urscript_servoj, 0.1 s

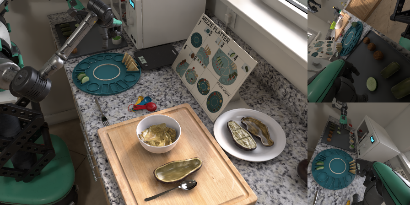R joints 130 68 -86 83 123 -95 -34, 472 -330 290, 0 0 -100, 50 87 0, 29, tips 16 16 107, 16 78 108, 6 43 75, -10 41 66, -21 39 59. L joints 89 79 -74 105 120 -69 -72, 477 281 64, 25 -1 -97, -1 100 -2, 34, tips 15 -13 124, 15 -80 125, 6 -44 74, -10 -40 66, -21 -39 60. Torso joints 222. Base. Camera 211 -1401 973, 29 68 -67, 92 -39 0
servoj([2.2694, 1.1897, -1.5001, 1.4434, 2.1391, -1.6577, -0.5949]) # right
rq_move(177) # right
set_thumb([0.016, 0.016, 0.107]) # right
set_index([0.016, 0.078, 0.108]) # right
set_middle([0.006, 0.043, 0.075]) # right
set_ring([-0.010, 0.041, 0.066]) # right
set_little([-0.021, 0.039, 0.059]) # right
servoj([1.5518, 1.3833, -1.2949, 1.8390, 2.0866, -1.2025, -1.2614]) # left
rq_move(165) # left
set_thumb([0.015, -0.013, 0.124]) # left
set_index([0.015, -0.080, 0.125]) # left
set_middle([0.006, -0.044, 0.074]) # left
set_ring([-0.010, -0.040, 0.066]) # left
set_little([-0.021, -0.039, 0.060]) # left
set_torso([0.222])
set_base([0.000, 0.000, 0.0000])

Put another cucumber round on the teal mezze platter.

rq_move(178) # right
set_thumb([0.015, 0.017, 0.107]) # right
set_middle([0.006, 0.043, 0.074]) # right
set_ring([-0.010, 0.041, 0.065]) # right
servoj([1.5456, 1.3863, -1.2970, 1.8369, 2.0831, -1.2007, -1.2789]) # left
set_ring([-0.010, -0.041, 0.065]) # left
set_little([-0.022, -0.039, 0.059]) # left
set_base([0.000, 0.000, 0.0001])
